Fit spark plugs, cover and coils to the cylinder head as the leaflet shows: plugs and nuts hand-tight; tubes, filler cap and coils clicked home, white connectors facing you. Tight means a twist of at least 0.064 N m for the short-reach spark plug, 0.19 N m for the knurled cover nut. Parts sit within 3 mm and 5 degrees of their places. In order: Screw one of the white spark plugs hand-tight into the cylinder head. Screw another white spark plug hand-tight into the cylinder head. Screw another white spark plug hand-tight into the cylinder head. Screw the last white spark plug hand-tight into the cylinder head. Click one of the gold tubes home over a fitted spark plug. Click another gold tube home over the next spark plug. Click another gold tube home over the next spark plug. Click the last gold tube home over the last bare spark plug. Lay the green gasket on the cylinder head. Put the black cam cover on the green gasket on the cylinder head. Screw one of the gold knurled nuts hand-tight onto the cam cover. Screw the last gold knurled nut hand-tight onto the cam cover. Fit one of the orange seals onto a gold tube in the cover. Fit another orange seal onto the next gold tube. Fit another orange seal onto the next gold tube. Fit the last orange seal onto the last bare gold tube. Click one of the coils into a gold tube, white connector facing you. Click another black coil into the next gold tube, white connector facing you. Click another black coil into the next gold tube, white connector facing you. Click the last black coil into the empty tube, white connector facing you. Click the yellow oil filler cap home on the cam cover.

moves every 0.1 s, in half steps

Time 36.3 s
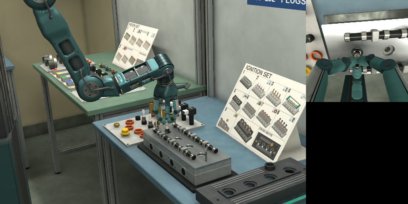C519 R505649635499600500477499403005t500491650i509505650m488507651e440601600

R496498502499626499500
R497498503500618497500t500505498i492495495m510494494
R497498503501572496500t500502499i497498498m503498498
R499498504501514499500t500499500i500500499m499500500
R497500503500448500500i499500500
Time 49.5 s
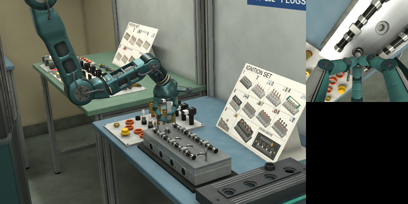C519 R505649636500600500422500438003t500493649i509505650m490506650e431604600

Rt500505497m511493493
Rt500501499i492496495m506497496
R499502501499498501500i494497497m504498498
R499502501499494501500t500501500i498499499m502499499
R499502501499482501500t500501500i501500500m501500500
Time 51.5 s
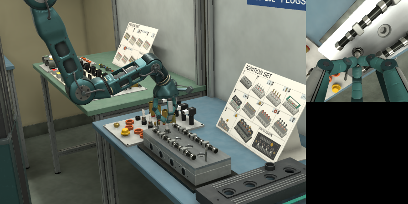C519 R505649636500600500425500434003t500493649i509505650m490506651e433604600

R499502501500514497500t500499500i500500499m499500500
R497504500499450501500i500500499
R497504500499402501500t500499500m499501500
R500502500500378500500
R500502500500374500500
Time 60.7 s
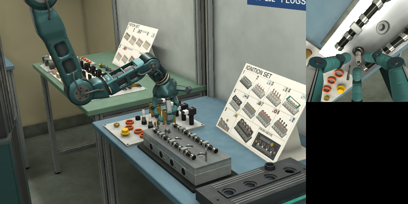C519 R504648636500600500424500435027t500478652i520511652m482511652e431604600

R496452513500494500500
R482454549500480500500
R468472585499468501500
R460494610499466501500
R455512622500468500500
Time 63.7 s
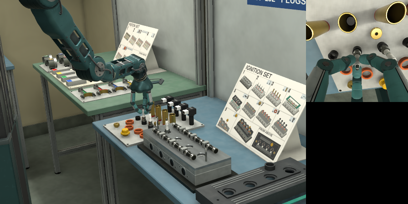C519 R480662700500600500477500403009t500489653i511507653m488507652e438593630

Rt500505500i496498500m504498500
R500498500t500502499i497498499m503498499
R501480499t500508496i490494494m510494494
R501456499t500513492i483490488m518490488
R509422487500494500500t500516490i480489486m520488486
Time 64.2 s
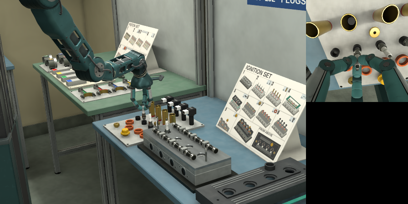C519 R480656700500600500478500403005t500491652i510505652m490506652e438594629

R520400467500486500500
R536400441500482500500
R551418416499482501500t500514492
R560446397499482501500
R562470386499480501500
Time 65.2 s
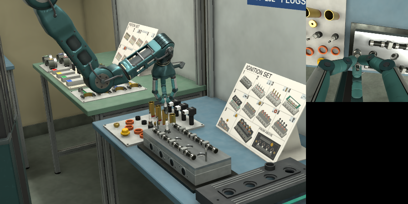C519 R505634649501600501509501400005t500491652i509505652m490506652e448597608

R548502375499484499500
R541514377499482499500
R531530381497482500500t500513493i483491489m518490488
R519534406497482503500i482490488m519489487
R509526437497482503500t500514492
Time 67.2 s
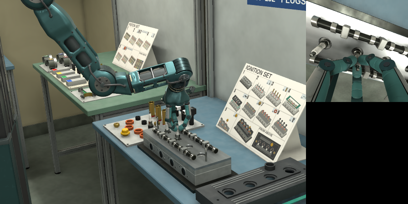C519 R513650618500600499526499404005t500491652i510506652m490506652e453596596

R500504500503548500500t500512493i484491490m517490489
R500504500501588499500t500514492i482490488m519489487
R499504501500614500500i481490488
R499504501500622500500i481490488
R497504500501622499500i481490488
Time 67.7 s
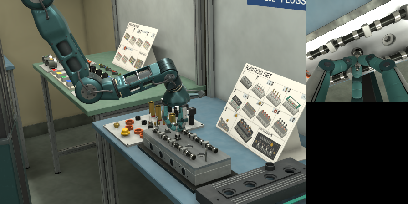C519 R514650618499600500445499416005t500491652i509505652m490506652e441601595

R496504502500620497500
R497502503501584499500
R497502503501538499500
hold
hold
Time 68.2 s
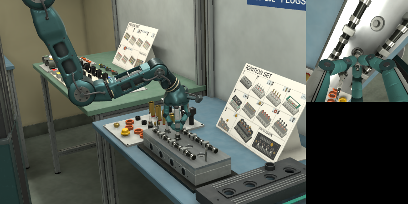C519 R514650618501600500412501452005t500491652i509505652m490506651e434604596

R499500504500494500500t500512493i484491490m516490490
R497496503499482501500t500505497i493496496m507496496
R497498503499444501500t500499500i501500500m499500500
R497498503500402503500t500499500
R499498501501380501500t500499500i501501500m499501500
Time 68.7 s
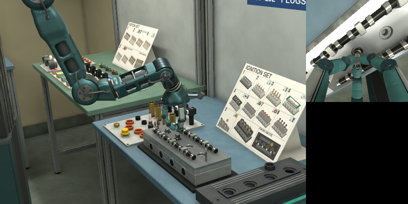C519 R513650618500600499446499416009t500489652i512507653m489506652e438603596

R500498500503376500500t500499500i501500500m498501500
R501498501501374501500t500498499i501500499
R501498501500384500500t500501500i499500500m501499501
R503498503501430501500t500503499i495497498m503498499
R501500501501488501500t500508497i489494495m509495495
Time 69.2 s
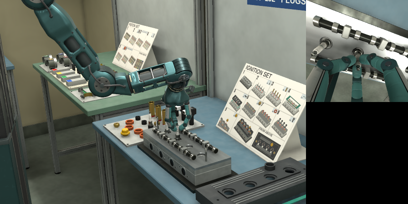C519 R513650618500600500529500404008t500490652i511506652m488507652e452596595

R501500499500552500500t500511494i485491491m514492491
R499500499499598499500t500508496i488493493m512493493
R499498499500620500500t500505498i491495495m510494495
R497498500500626500500t500506497i490494494m511494494
R497500500500628500500t500507496i488493493m512493493
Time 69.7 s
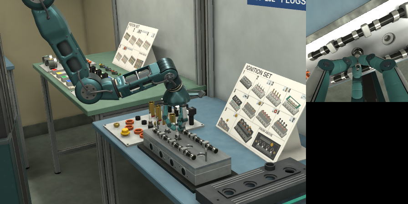C519 R514650618499600499442499418006t500491651i510506652m489506652e441602595

R496498502500616497500t500506497i491495495m509495495
R496498502500570497500t500502499i497498498m503498498
R496498502500514497500t500499500i501500500m499500500
R496500502500450500500t500499500m499501500
R496500502499402501500t500498500i501501500m498501500
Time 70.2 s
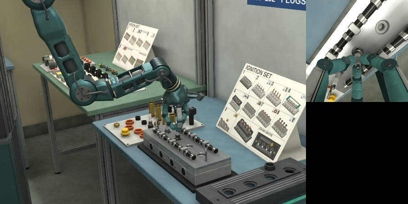C519 R513650618500600500429500430009t500489652i512507652m488507652e436603596

R500500500500380500500
R503500500500376500500i500500499m499500500
R503500500501376501500
R501498501501384501500t500501501i498499500m501499501
R501498501501430501500t500500501i498499499m502499499
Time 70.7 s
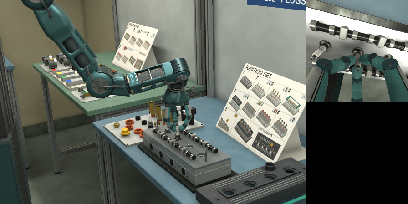C519 R513650618500600500526500403010t500489652i512507652m487507652e451597595

R500498500500486500500t500505498i492495496m508495496
R499500499500552500500t500510494i486492492m515492491
R499500499500598500500t500511494i485492492m516491491
R499498499500622500500t500508496i488493493m513492492
R499498499500626500500t500509496i487492492m514492492
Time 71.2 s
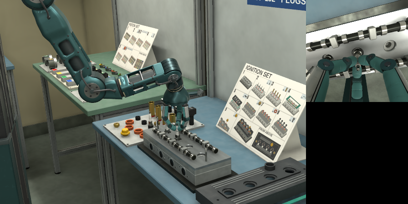C519 R514650618499600499462499407005t500491651i510506651m489506651e444600595

R497498500500626500500t500509495m514492491
R497498500500618497500t500507497i490494494m511494494
R496498502500572497500t500502499i496498498m504498498
R496498502500514497500t500499500i501500500m499500500
R496500502500450500500t500499500m499501500
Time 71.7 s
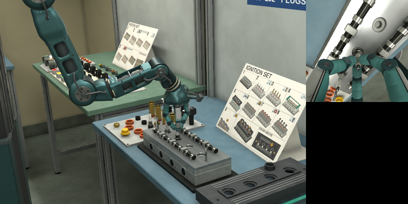C519 R514650618500600500417500444008t500490652i512507652m489507652e435603596

R496500502500404500500t500498500i501500500m498501500
R500500500500380500500t500499499i500500499
R503500500500374500500t500500499m500500499
R503500500500374500500m501500500
R501498501501384501500t500500501i502501501m501500501
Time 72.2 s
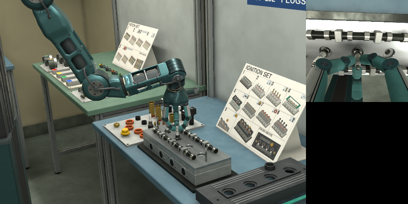C519 R513650618501600499510499400010t500488651i512507651m488507651e447599595

R501498501501430501500m502499501
R501498501500488500500t500499500i499500500m501499499
R499500499500552500500t500504497i492496496m508496495
R499500499500598500500t500509495i486492492m514492491
R500500500500620500500t500510495i486492492m515491491
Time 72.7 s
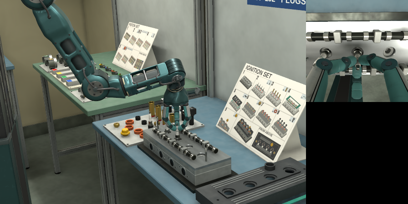C519 R513650618500600500483500401006t500490650i510506650m490506651e447599595

R500498500500626500500m513492492
R497498500500626500500
R497498500500618497500
R499498501500576497500
R499498501500530497500
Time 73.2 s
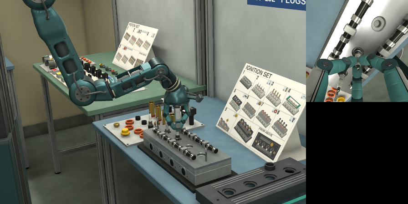C519 R514650618500600500413500451005t500491650i511506650m490506651e435604596

hold
hold
R499498501500494500500t500506497i490494494m509495494
R496498502500482500500t500502499i497498498m503498498
R496498502499444501500t500499500i501500500m499500500
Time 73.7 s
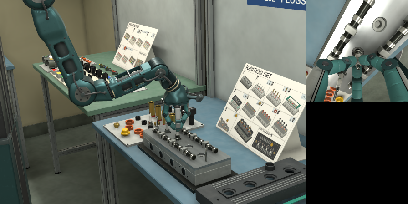C519 R513650618500600500418500443007t500490650i511507651m490506651e435604596

R497498500499402501500
R500500500500380500500
R500500500501376499500
R503500500500376500500
R503498500501384501500t500496502i502501501m499500502
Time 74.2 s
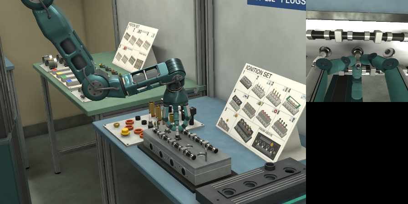C519 R513650618501600499509499400009t500489650i512507651m489507651e447599595

R501498501501430501500t500498501i499500500m500500501
R501498501501488501500t500503499i493496497m507496497
R500500500499552501500t500510496i487493493m513492492
R499500499499598501500t500510495i487492492m515491490
R499500499500620500500
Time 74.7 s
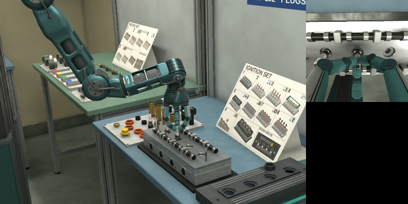C519 R514650618499600500483500401006t500491650i510506650m489506651e447599595

R497500500499626499500m513492491
R497498500499626499500m513493492
R497498500500618497500t500505497i491495495m510494494
R497498503501570496500t500502499i497498498m503498498
R497498503500514497500t500499500i501500500m499500500
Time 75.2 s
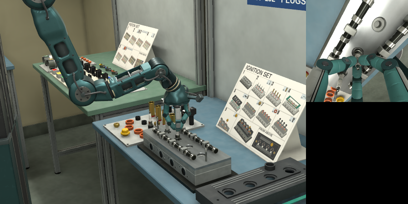C519 R514650618500600500414500448007t500490650i511506651m489506651e435604596

R496498502500450500500
R497500500499402501500
R500500500500378500500
R503500500500376500500
R503500500500376500500
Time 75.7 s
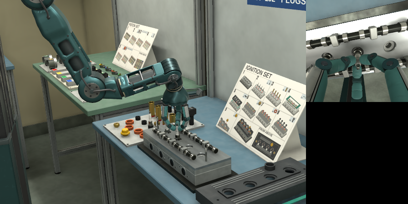C519 R513650618500600499487499401009t500489650i512507651m489507651e444600595

R501500501501384501500t500496502i502501501m500500501
R501498501501430501500t500499501i499499500m502499500
R500498500500486500500t500504498i493496496m508495495
R501500499500552500500t500511495i486492492m515492491
R501500499500598500500t500509495m515492491
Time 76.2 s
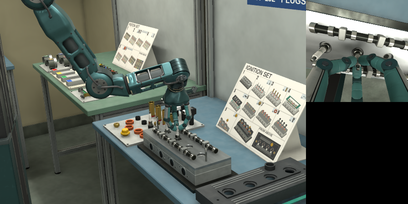C519 R513650618500600500505500400006t500491650i510506650m489506651e450598595

R500498500500620500500t500505497i490494494m512493492
R497498500500626500500t500506497i489494494m514492492
R497498500500626500500
R497498500500616497500t500505497i491495495m510494494
R497498503500570497500t500502499i497498498m503498498
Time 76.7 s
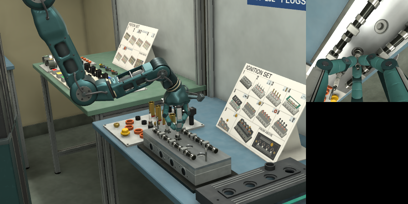C519 R514650618500600500416500446006t500491650i510506650m490506651e436603596

R497498503500514497500t500499500i501500500m499500500
R496498502500450500500
R497500500499402501500
R500502500499378501500i498499499
R503500500500376500500t500502499
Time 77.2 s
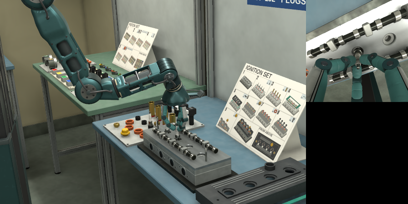C519 R513650618500600499466499406009t500489650i513507651m489506651e441602595

R503500500501376499500
R500498500500384500500t500496502i502501501m499501501
R500498500501430501500t500500501i496498498m505497497
R501498501501486501500t500505498i490494495m511493494
R501500499500552500500t500510495i486492492m515491491
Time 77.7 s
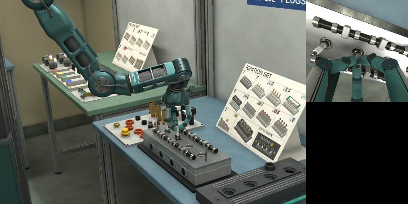C519 R513650618500600500523500403006t500490650i510506650m489506651e452596595

R500500500499594501500i488493493
R500498500500576500500t500505497i491495495m512493493
Rt500506497i489494494m514492492
Ri488493493
R500500500500500500500t500504498i491495495m510494494
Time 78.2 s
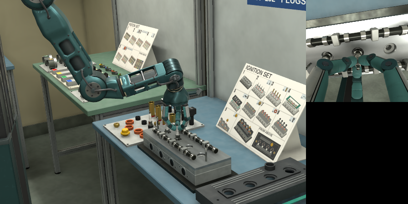C519 R514650618500600500482500402006t500491650i510506650m490506651e445600595

R500500500500504500500t500502499i496498498m505497497
R500498500500510500500t500499500i501500500m500500499
R499500499500540500500t500499500m499500500
R499500499500582500500t500498500i501501500m499501500
R499500499499608499500
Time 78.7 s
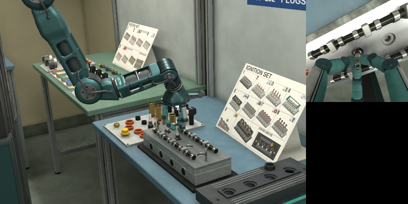C519 R514650618499600500445500417010t500488650i512507651m488507651e441602595

R499500501499614499500
R500498503500584497500
hold
R500500500500508500500
hold
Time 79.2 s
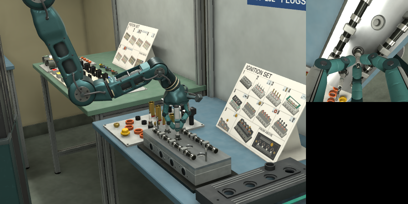C519 R513650618500600500413500452011t500488650i513508651m488507651e434604596

Rt500496502i503501501m499501501
R500500500499496499500i501500501
R500500500499490499500
R499502499499456501500i500500501
R500500497500414503500
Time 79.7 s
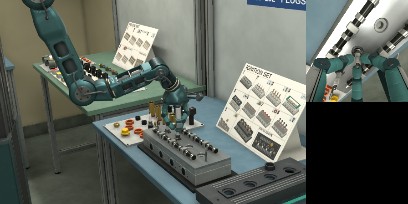C519 R513650618500600499425499434015t500484652i514508652m487508652e435603596

R501500499501384501500
R503500500503376500500
R503500500500376500500
R501498501500376500500t500501500i499499500m501500500
R500498503501414501500
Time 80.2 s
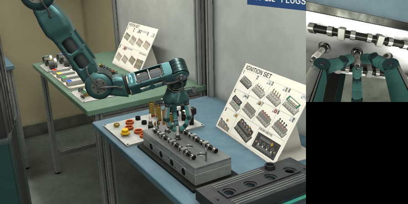C519 R513650618501600500523499403015t500485652i514508653m487508652e450598595

R500498503501468501500t500504498i494497497m505497497
R500500500499534501500t500503500i497498500m503499500
R499500499499586501500t500501500i497498499m503498499
R499500499500616500500t500505498i493496496m509495495
R497500500501624499500t500509495i487492492m514492491
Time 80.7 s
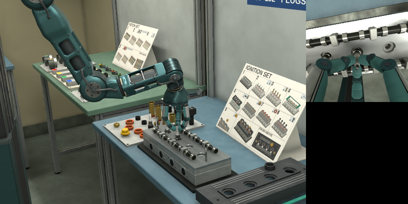C519 R513650618499600499468499405007t500489651i510506651m489506651e445600595

R499500501501626499500t500510495i486492491m514492491
R499498501501624499500t500508496i488493493m512493493
R500498503500586497500t500503498i495497497m505497497
R499498504500532497500t500499500i501500500m499500500
R499498504499468499500t500498500i501501500m499501500
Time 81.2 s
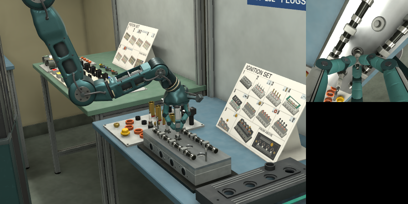C519 R513650618500600500416500446009t500488651i512507652m489506651e435604596

R499500501499414501500
R500500500500384500500
R503500500500376500500
R503500500500376500500
R503498500501376501500t500497502i501501501m498501502
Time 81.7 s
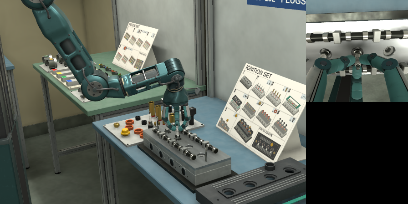C519 R513650618500600499503499400010t500487651i512507652m488507651e446599595

R501498501501414501500i501500500m498501501
R500498500501468501500t500501499i496498498m504498498
R499500499499534501500t500507496i490494494m510494494
R500500497499588501500t500512494i485491491m515491491
R500500500500616500500t500509496
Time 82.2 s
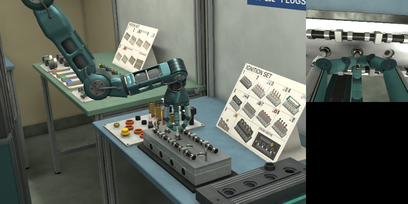C519 R514650618499600500490500400006t500490649i509505650m489506651e448598595

R497500500500624500500t500507497i488493493
R497498500499628499500t500506497m514492492
R496498502499626499500i489494494m512493493
R497498503500586497500t500503498i495497497m505497497
R497498503501532496500t500500499i500500499m499500500
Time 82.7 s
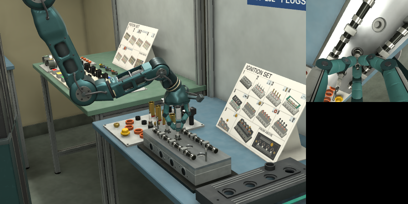C519 R514650618499600500414499448007t500490650i510506651m489506651e435603596

R497500503500468497500t500499500i500500499
R497500500500416500500
R499500501499384501500t500501500
R501500501500376500500
R503500500500376500500i497498499
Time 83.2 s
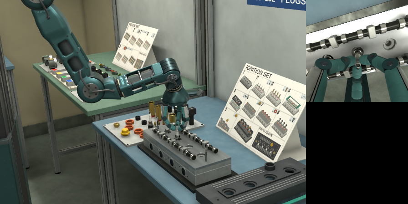C519 R513650618500600499481499402009t500489650i512507651m489507651e443601595

R503498500501378501500t500495502i503502501m498501501
R500498500501414501500t500498501i500500501m501499499
R500498500501468501500t500504499i494497497m508495496
R500500500500534500500t500510495i487492493m514492492
R500500500500588500500t500509495i487493492m514492492
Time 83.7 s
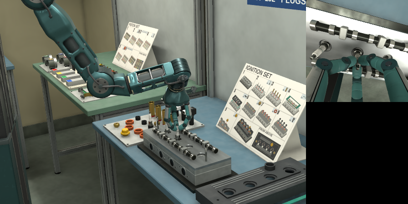C519 R513650618500600500511500401006t500490650i510506650m489506651e451597595

R500498500500616500500t500505497i491495494m512493493
R500498500500624500500t500506497i489494494m513493493
R499498501499626499500i489494493m513493492
R499498501499624499500
R499498501500588497500
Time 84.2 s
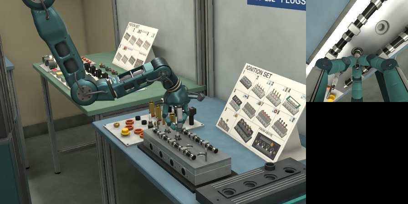C519 R514650618499600500417499444006t500490650i510506650m490506651e436603596

R499498501501542496500
hold
hold
R500498503499494501500i490494494m511494493
R499498501499482501500t500503499i495497498m505497498
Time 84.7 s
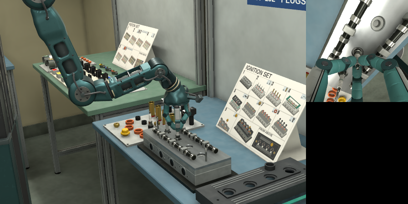C519 R514650618500600500414500450006t500490650i510506650m490506651e434604596

R499498501499442501500t500499500i501500500m499500500
R499498501500402500500
R499500501500380500500
R500500500500376500500i498499499
R503500500500374500500t500501500
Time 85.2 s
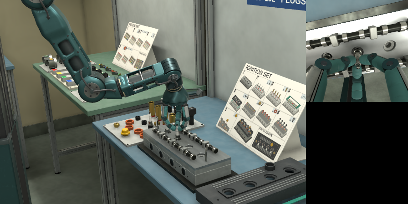C519 R513650618500600499487499401009t500489650i512507651m489506651e444600595

R503500500501384501500t500495503i503502502m499500502
R501498501501430501500t500498501i499500500m501499500
R500498500501488501500t500504498i493496496m508496496
R500500500500552500500t500510494i486492492m514492491
R500500500500598500500t500510495m514492491
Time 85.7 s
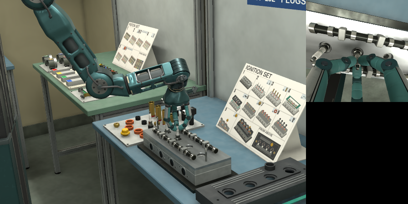C519 R514650618500600500505500400006t500490649i510506650m489506651e450597595

R499500499500620500500t500507497
R497498500500626500500t500506497
R497498500499626499500
R499498501499618499500t500505497i491495495m510494494
R499498501500570497500t500502499i497498498m503498498
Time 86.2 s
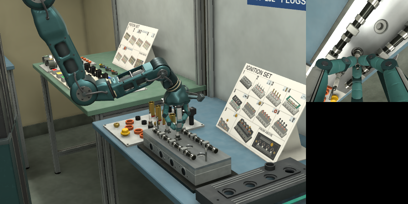C519 R514650618499600500416499446006t500490650i510506650m489506651e436603596

R497498503500514497500t500499500i501500500m499500500
R496498502500450500500
R497500500499402501500
R500502500500380500500i498499499
R503500500501376499500t500502499
